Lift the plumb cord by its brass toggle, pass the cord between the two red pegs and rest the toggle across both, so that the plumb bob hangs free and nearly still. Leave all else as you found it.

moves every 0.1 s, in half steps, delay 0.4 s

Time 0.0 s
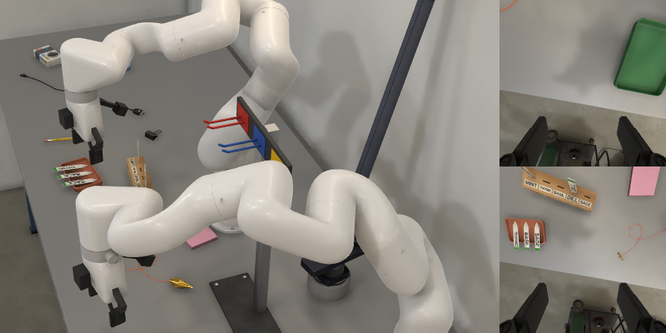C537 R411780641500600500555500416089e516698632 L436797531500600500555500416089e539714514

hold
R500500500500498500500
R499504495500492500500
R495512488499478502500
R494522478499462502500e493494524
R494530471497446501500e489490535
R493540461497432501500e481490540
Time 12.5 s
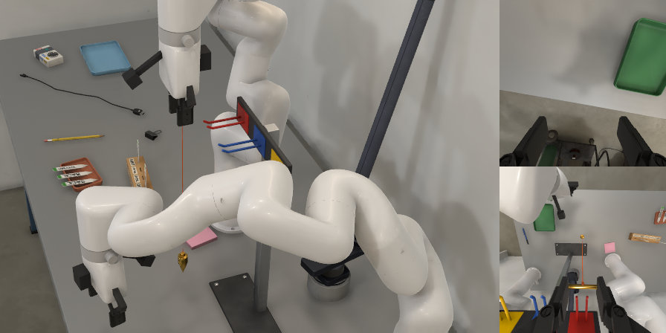C537 R472706573500600500461500592039e507695654 L436797531500600500555500416089e539714514

hold
hold
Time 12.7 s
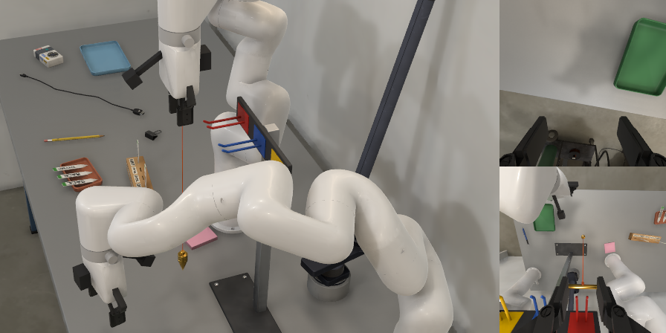C537 R472706573500600500461500592039e507695654 L436797531500600500555500416089e539714514

hold
hold
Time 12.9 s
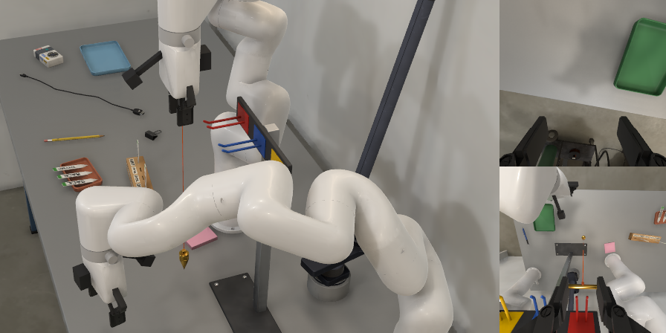C537 R472706573500600500461500592039e507695654 L436797531500600500555500416089e539714514

hold
hold
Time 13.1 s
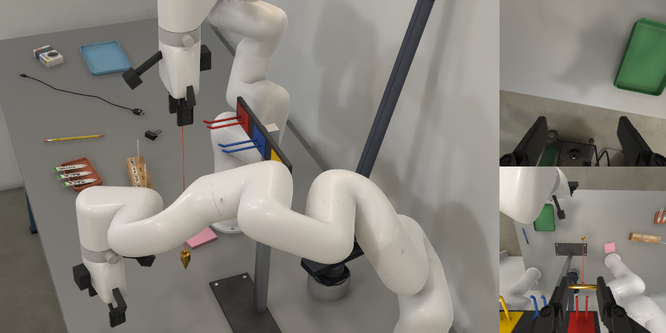C537 R472706573500600500461500592039e507695654 L436797531500600500555500416089e539714514

hold
hold
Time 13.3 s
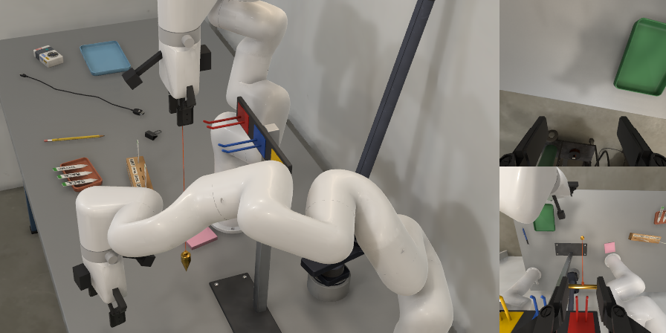C537 R472706573500600500461500592039e507695654 L436797531500600500555500416089e539714514

hold
hold
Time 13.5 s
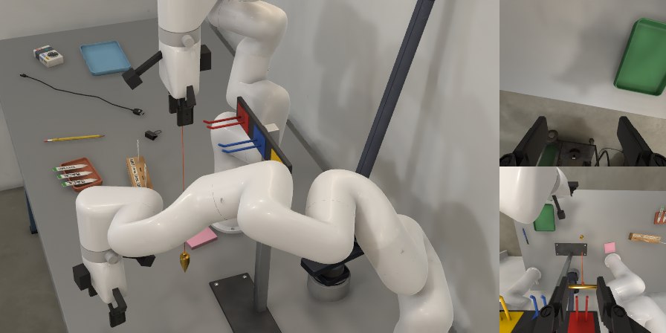C537 R472706573500600500461500592039e507695654 L436797531500600500555500416089e539714514

hold
hold
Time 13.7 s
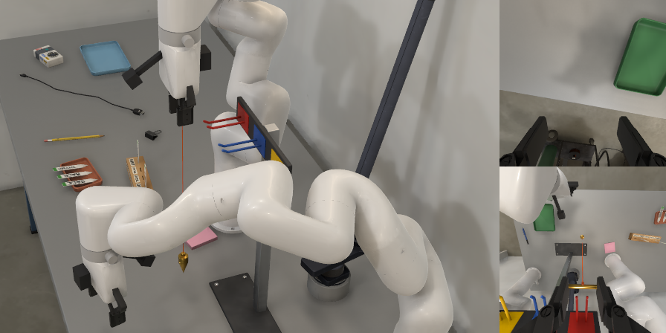C537 R472706573500600500461500592039e507695654 L436797531500600500555500416089e539714514

hold
hold
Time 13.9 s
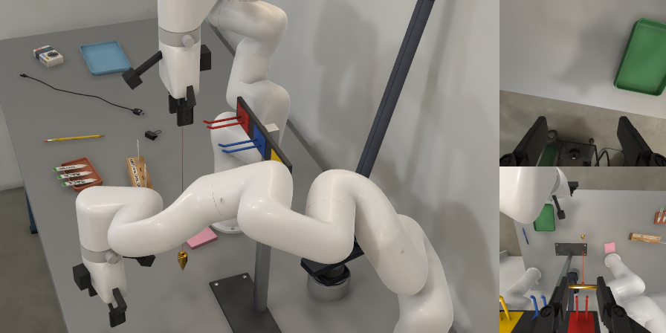C537 R472706573500600500461500592039e507695654 L436797531500600500555500416089e539714514

R506502501
R513504505
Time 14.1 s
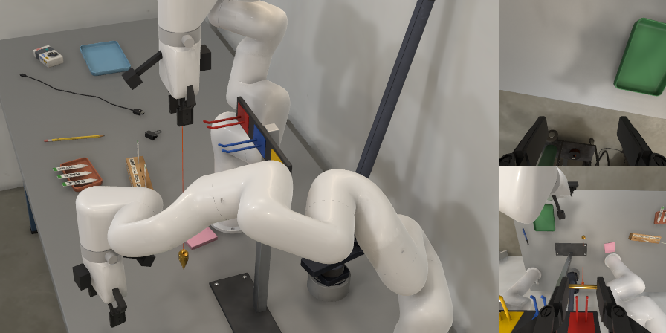C537 R472706573500600500461500592039e507695654 L436797531500600500555500416089e539714514

R521508508
R526508511
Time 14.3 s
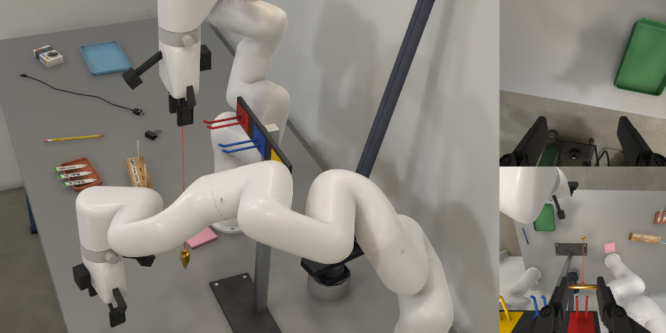C537 R472706573500600500461500592039e507695654 L436797531500600500555500416089e539714514

R531510511
R532510512
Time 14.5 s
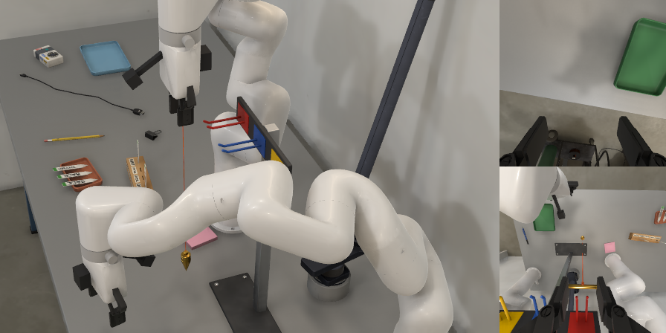C537 R473707573500600500462500592039e508695654 L436797531500600500555500416089e539714514

R532510512
R531512511500502500500
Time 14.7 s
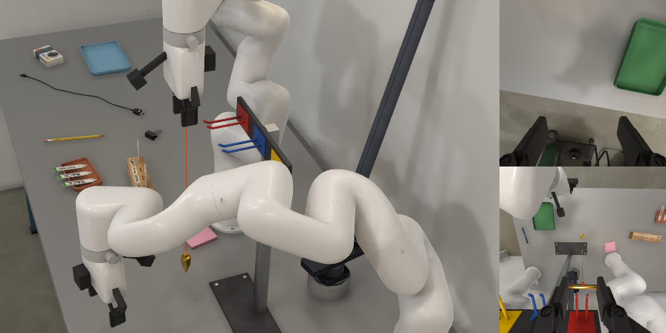C537 R475707574500600500462500592039e510696656 L436797531500600500555500416089e539714514

R531510511
R532510512
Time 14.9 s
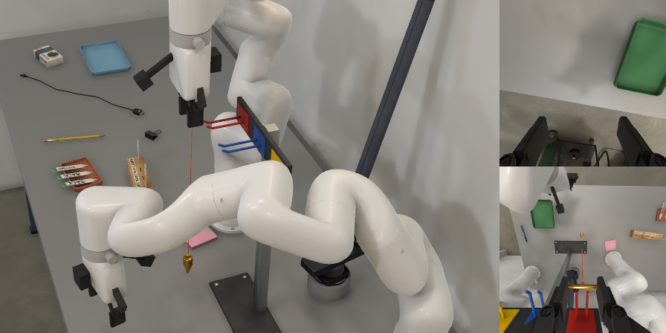C537 R478708576500600500461500592039e511696658 L436797531500600500555500416089e539714514

R531510514
R530510513
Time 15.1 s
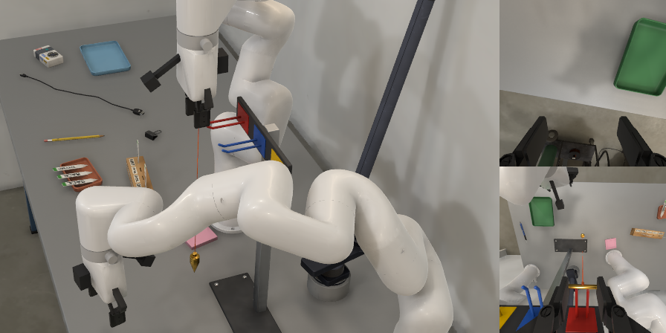C537 R481710577500600500462500592039e513697660 L436797531500600500555500416089e539714514

R524510510
R519506507
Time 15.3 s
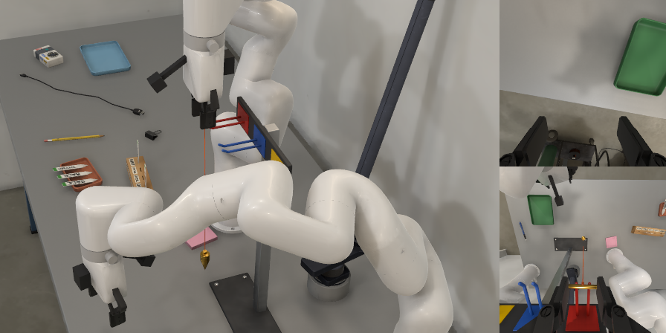C537 R484711578500600500462500593039e515698662 L436797531500600500555500416089e539714514

R511506504
R505504503
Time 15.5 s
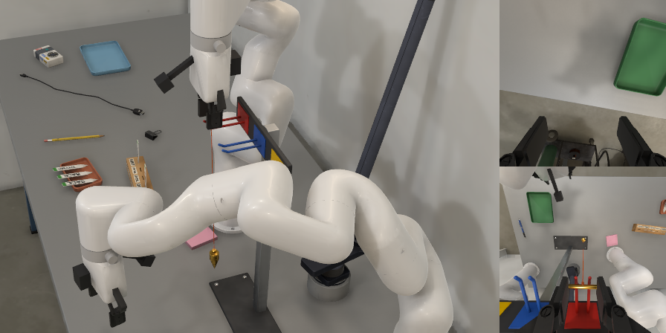C537 R487712579500600500462500593039e516698664 L436797531500600500555500416089e539714514

R500504500
hold
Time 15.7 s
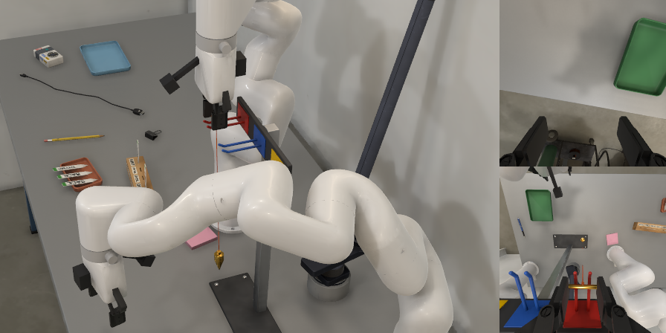C537 R489713580500600500462500593039e517699666 L436797531500600500555500416089e539714514

hold
hold
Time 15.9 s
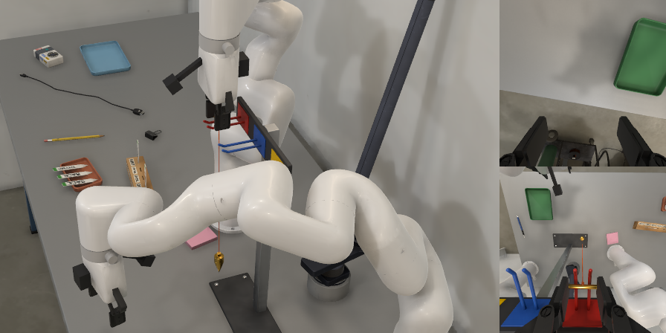C537 R490713580500600500462500593039e518699666 L436797531500600500555500416089e539714514

R500504500500500500517
hold
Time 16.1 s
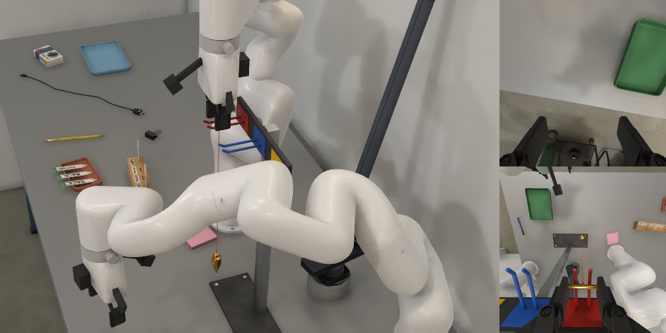C537 R490713580500600500462500593039e518699666 L436797531500600500555500416089e539714514

hold
hold
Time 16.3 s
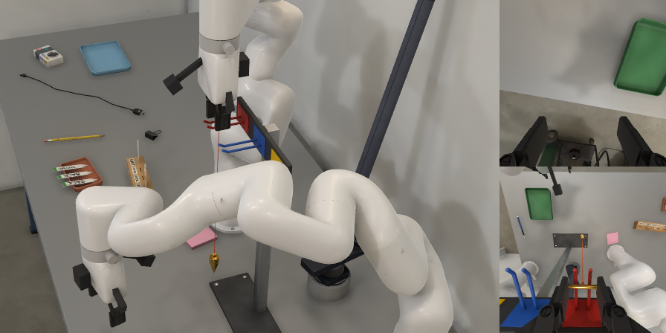C537 R490713580500600500462500593039e518699666 L436797531500600500555500416089e539714514

hold
hold
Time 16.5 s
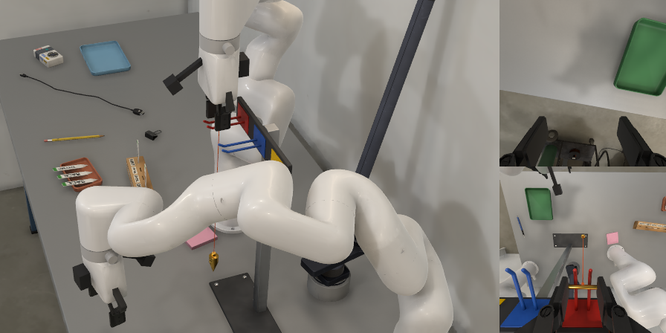C537 R490713580500600500462500593044e518699666 L436797531500600500555500416089e539714514

R498498499500500500533
R495494497
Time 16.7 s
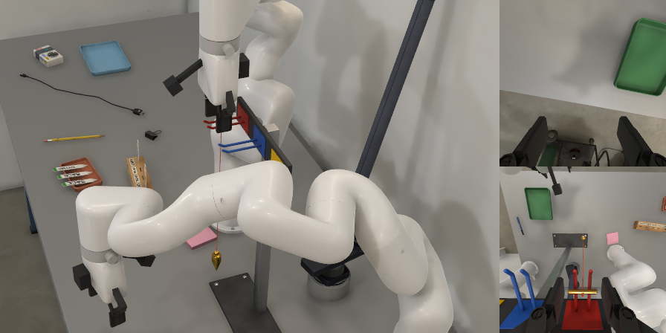C537 R490713580500600500462500593056e518699666 L436797531500600500555500416089e539714514

R489490496
R474484489
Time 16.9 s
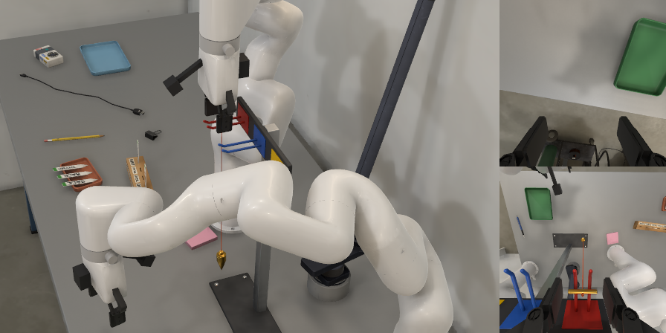C537 R490713580500600500462500593056e518699666 L436797531500600500555500416089e539714514

R456478483
R442478477
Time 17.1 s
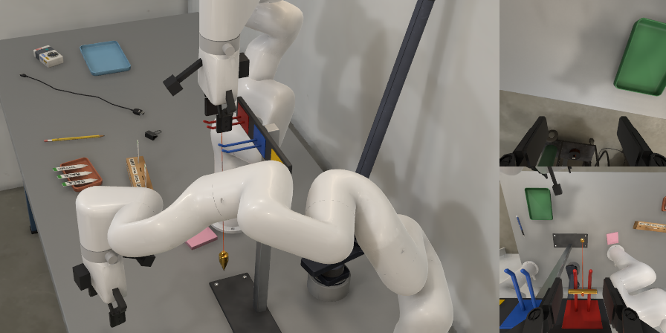C537 R489713580500600500462500593056e518699666 L436797531500600500555500416089e539714514

R436484474
R440490476
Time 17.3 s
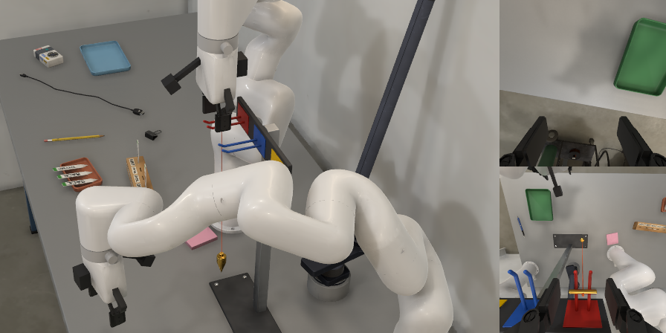C537 R488712579500600500462500593069e517698665 L436797531500600500555500416089e539714514

R445494479
R458496484
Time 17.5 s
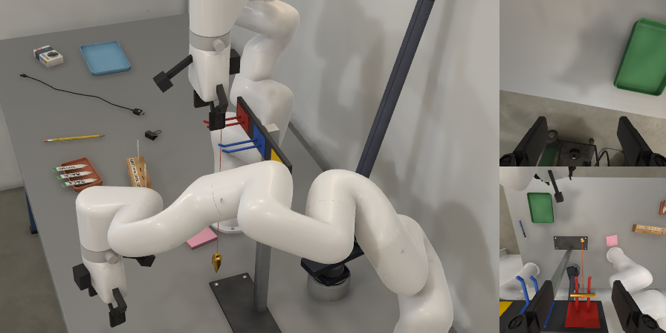C537 R482709577500600500462500593086e514697661 L436797531500600500555500416089e539714514

R473500486
R485500494
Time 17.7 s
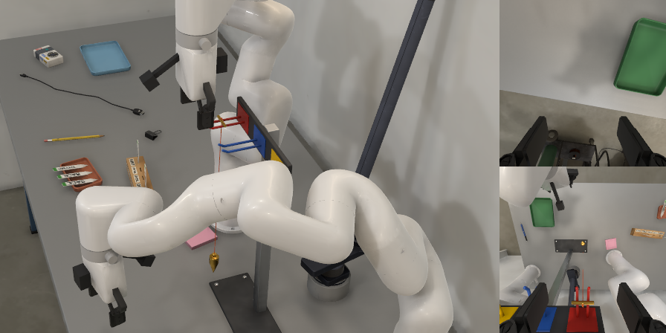C537 R476708575500600500462500593089e510696657 L436797531500600500555500416089e539714514

hold
hold
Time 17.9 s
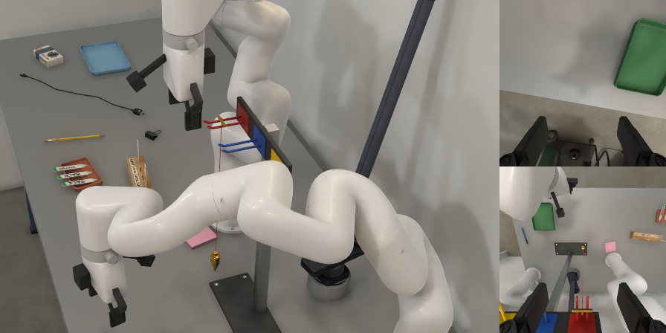C537 R472708573500600500462500593089e508695655 L436797531500600500555500416089e539714514

R500500500
hold
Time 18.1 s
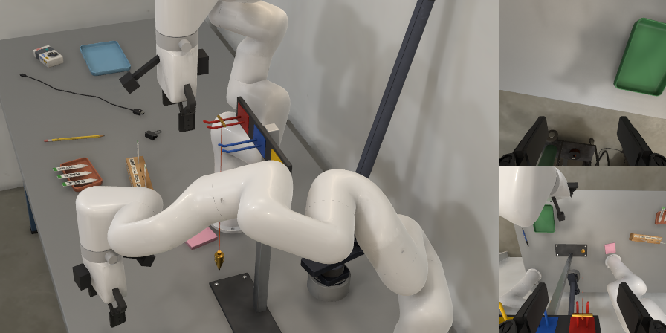C537 R470708572500600500462500593089e507695654 L436797531500600500555500416089e539714514

hold
hold
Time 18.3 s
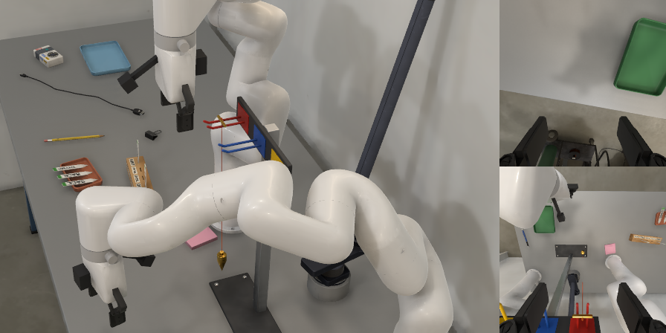C537 R470708572500600500462500593089e507695654 L436797531500600500555500416089e539714514

hold
hold
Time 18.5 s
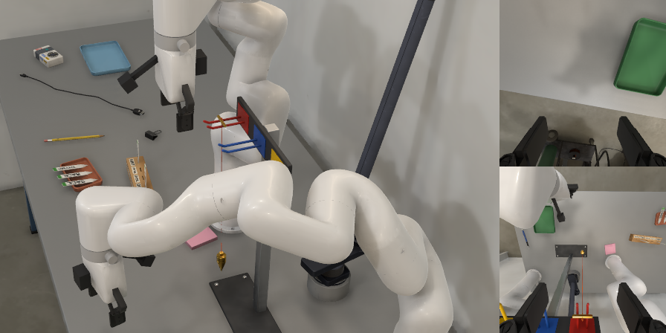C537 R470708572500600500462500593089e507695654 L436797531500600500555500416089e539714514

hold
hold
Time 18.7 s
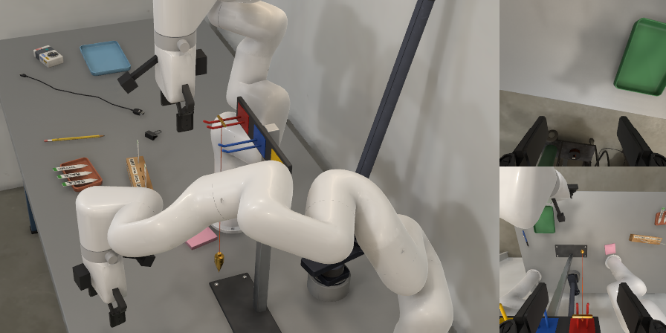C537 R470708572500600500462500593089e507695654 L436797531500600500555500416089e539714514

hold
hold
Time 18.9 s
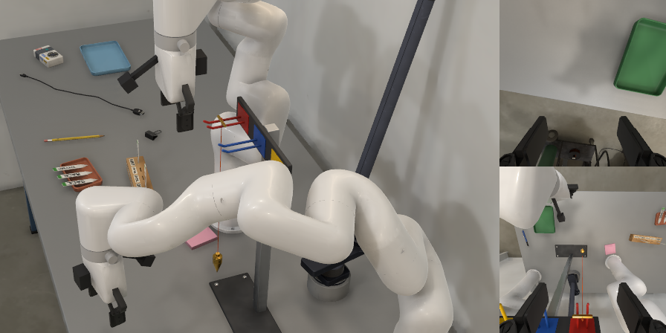C537 R470708572500600500462500593089e507695654 L436797531500600500555500416089e539714514

hold
hold
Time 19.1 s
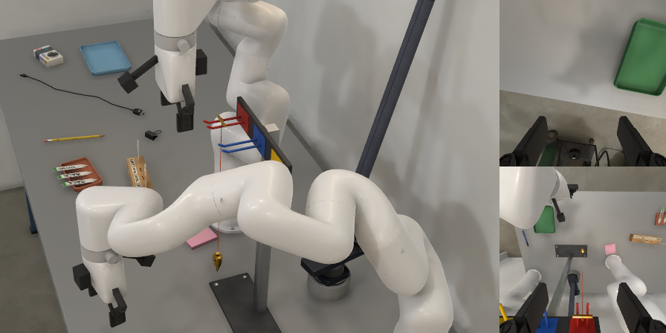C537 R470708572500600500462500593089e507695654 L436797531500600500555500416089e539714514

hold
hold
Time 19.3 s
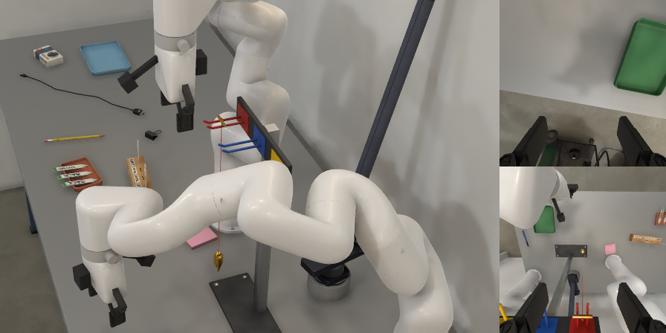C537 R470708572500600500462500593089e507695654 L436797531500600500555500416089e539714514

hold
hold
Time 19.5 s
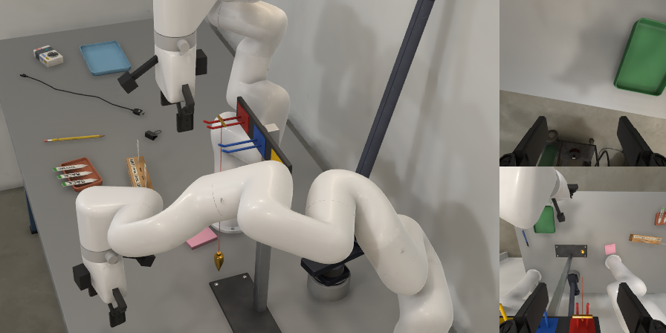C537 R470708572500600500462500593089e507695654 L436797531500600500555500416089e539714514

hold
hold
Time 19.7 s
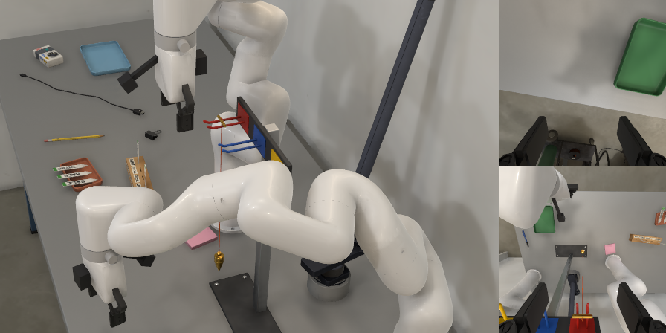C537 R470708572500600500462500593089e507695654 L436797531500600500555500416089e539714514

hold
hold
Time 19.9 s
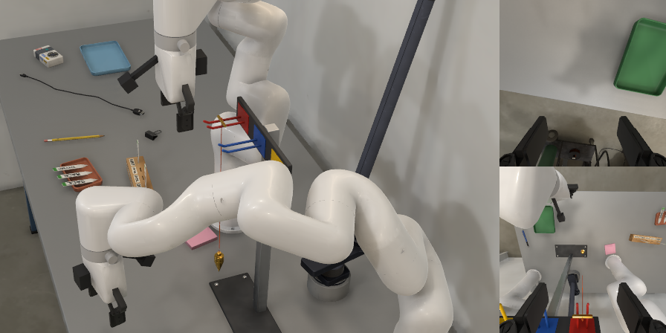C537 R470708572500600500462500593089e507695654 L436797531500600500555500416089e539714514

hold
hold
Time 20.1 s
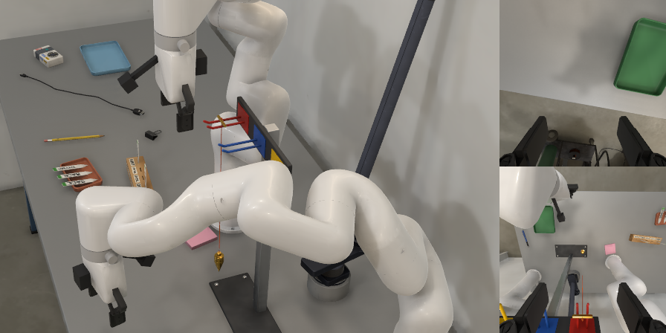C537 R470708572500600500462500593089e507695654 L436797531500600500555500416089e539714514

done
